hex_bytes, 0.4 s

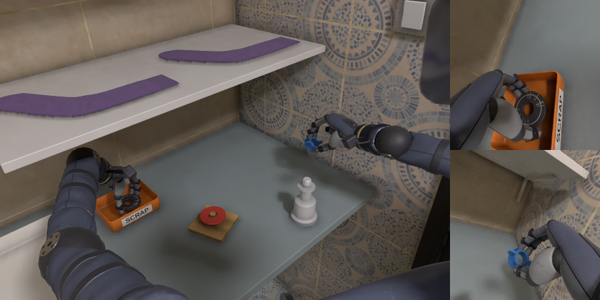R 215 509 820, -48 77 42, -22 -57 79, 22, tips 15 26 124, 24 65 126, 6 63 125, -10 43 56, -22 42 51. L -304 638 764, 0 100 0, -25 0 -97, 63, tips 15 -5 125, 23 -83 126, 6 -83 125, -10 -42 57, -21 -41 52. Base. Camera 674, -3 54 84, 100 5 0

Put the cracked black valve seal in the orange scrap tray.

800800800800800800EC08008008008008008008008008008008008008008008007FD7FE8B680080080054380587C8077FE7C48028007B880A800800800800800800800800800
